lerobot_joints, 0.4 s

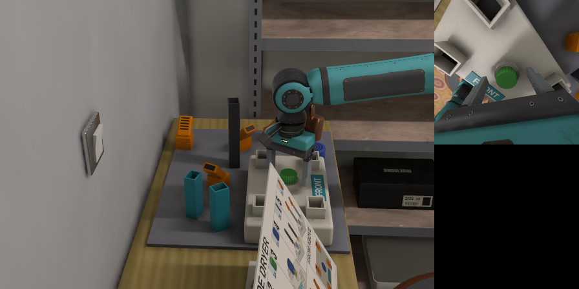R joints 11 -8 106 -1 83 123, 560 -100 102, -1 -1 -100, 72 -69 0, 82. Base. Camera 892 1083 873, -12 -86 -49, -99 15 -2
{"j1.pos": 11.1, "j2.pos": -8.4, "j3.pos": 106.0, "j4.pos": -0.5, "j5.pos": 82.6, "j6.pos": 122.6, "grip.pos": 75, "forward.pos": 0.0, "left.pos": 0.0, "turn_left.pos": 0.0}

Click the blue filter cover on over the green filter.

{"j1.pos": 11.0, "j2.pos": -8.4, "j3.pos": 105.2, "j4.pos": -0.7, "j5.pos": 83.5, "j6.pos": 122.7, "grip.pos": 79, "forward.pos": 0.0, "left.pos": -0.1, "turn_left.pos": 0.0}
